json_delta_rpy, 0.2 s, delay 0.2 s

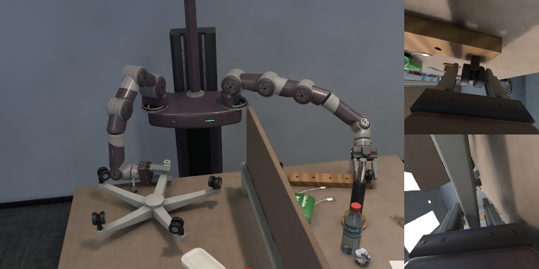R 404 -107 61, 13 99 0, -21 3 -98, 50. L 459 699 57, 76 -4 -64, 5 100 0, 60. Base. Camera 2008 120 1146, -87 -4 -49, -2 100 -5

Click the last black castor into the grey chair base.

{"right": {"position": {"x": 0.2, "y": 0.0, "z": -0.1}, "grip": 0.10}, "left": {"position": {"x": 0.4, "y": 0.2, "z": 0.2}, "rotation": {"roll": 0.2, "pitch": -0.1, "yaw": 0.0}, "grip": 0.28}}
